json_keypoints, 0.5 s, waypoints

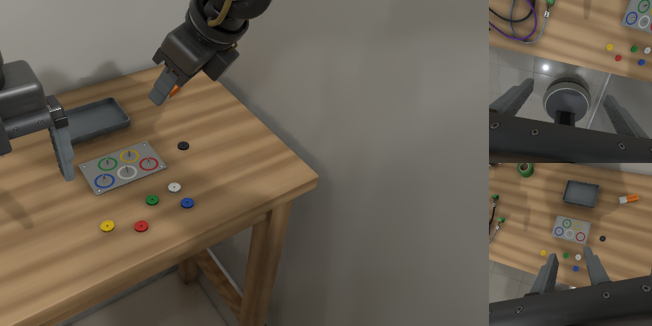R 700 -133 207, 45 23 -86, 46 -89 0, 40. L 604 99 221, 0 0 -100, 0 -100 0, 110. Camera 228 105 574, 56 -45 -69, -57 -82 8
{"right": {"points": [645.8, -160.7, 310.9, 685.8, -106.5, 207.2, 713.2, -160.0, 207.2]}, "left": {"points": [604.0, 99.0, 340.5, 604.0, 34.0, 220.5, 604.0, 164.0, 220.5]}}

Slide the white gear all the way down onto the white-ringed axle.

{"right": {"points": [645.6, -161.1, 203.9, 685.6, -106.9, 100.1, 712.9, -160.4, 100.1]}, "left": {"points": [603.7, 98.9, 232.8, 603.7, 33.9, 112.9, 603.7, 163.9, 112.8]}}
